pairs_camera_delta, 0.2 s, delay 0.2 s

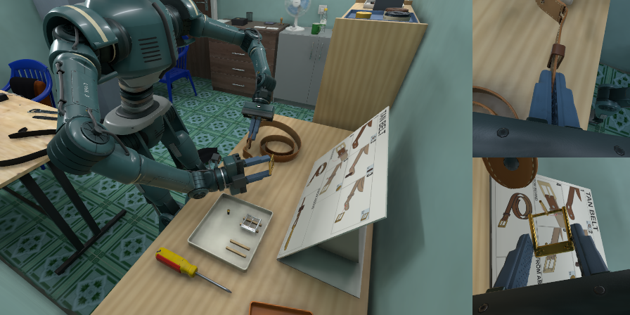R 88 26 694, 95 -25 17, -12 -84 -53, 43. L 57 -75 843, -25 96 -14, -94 -21 26, 3. Base. Camera 568, -1 -78 -63

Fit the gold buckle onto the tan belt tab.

R: position x=-3 y=-3 z=+38 rotation rx=+6.1 ry=-4.3 rz=+5.9 grip=-10 | L: position x=+0 y=+0 z=+0 grip=-3
